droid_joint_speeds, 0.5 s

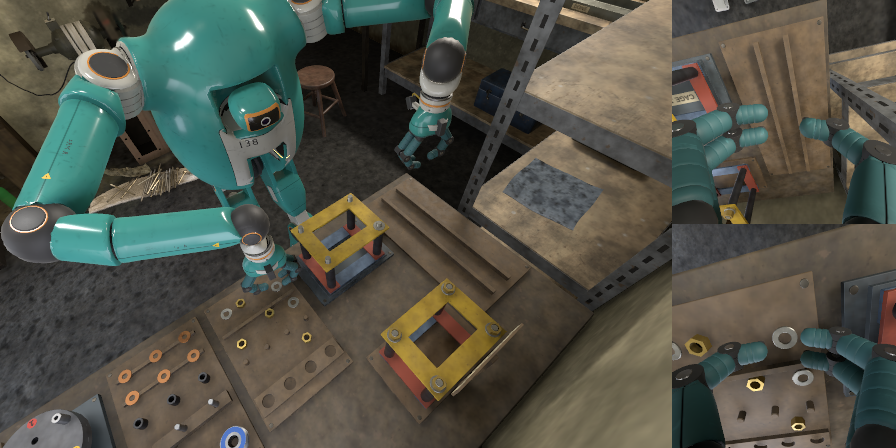R joints 75 58 -77 110 77 -77 -10, 414 -176 15, 0 0 -100, 18 98 0, 29, tips 0 -23 130, 12 22 131, -12 22 131. L joints 87 71 -69 107 -84 88 130, 454 241 176, 1 -1 -100, 26 97 0, 27, tips 0 23 129, 12 -22 130, -12 -22 130. Torso joints 476. Base. Camera 794 -251 705, -49 34 -80, 62 79 -5

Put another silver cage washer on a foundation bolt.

[-0.04, -0.03, -0.02, -0.04, -0.05, 0.04, -0.01, 0.79, 0.000, 0.003, 0.000, 0.000, -0.004, 0.000, 0.000, -0.005, 0.000, 0.00, 0.00, 0.00, 0.00, 0.00, 0.00, 0.00, 0.78, 0.000, 0.000, 0.000, 0.000, 0.000, 0.000, 0.000, 0.000, 0.000, 0.000, 0.000, 0.000, 0.000]
